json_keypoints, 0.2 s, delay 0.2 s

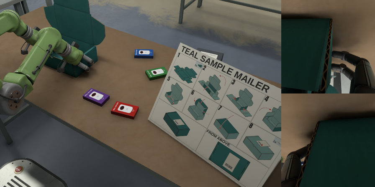R 533 -110 794, 57 -8 -82, 5 100 -6, 14, tips 19 -16 131, 18 13 127, -18 7 128, -18 -15 131. L 534 112 806, 57 -9 -82, 5 100 -8, 8, tips 18 14 128, 18 -10 124, -18 -8 127, -18 15 128. Base. Camera -156 -833 1494, 63 39 -67, 53 -85 0
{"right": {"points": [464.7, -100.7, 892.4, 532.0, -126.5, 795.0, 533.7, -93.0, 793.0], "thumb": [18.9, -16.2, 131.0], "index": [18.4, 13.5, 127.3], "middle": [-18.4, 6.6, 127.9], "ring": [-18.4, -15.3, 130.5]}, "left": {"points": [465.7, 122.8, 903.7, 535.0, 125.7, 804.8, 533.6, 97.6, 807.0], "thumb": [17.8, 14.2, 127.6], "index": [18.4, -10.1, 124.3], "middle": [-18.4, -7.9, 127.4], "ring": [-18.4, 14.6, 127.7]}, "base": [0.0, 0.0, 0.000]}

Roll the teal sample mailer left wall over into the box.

{"right": {"points": [464.1, -100.6, 890.4, 531.7, -124.3, 792.8, 533.3, -93.8, 791.3], "thumb": [18.4, -12.5, 129.2], "index": [18.4, 13.7, 127.4], "middle": [-18.4, -0.5, 123.3], "ring": [-17.4, -10.3, 129.1]}, "left": {"points": [466.3, 126.5, 903.7, 535.3, 122.2, 805.1, 534.1, 102.4, 807.2], "thumb": [18.0, 8.9, 124.5], "index": [18.4, -4.1, 120.3], "middle": [-18.4, 5.3, 119.9], "ring": [-18.4, 2.8, 121.2]}, "base": [0.0, 0.1, 0.000]}
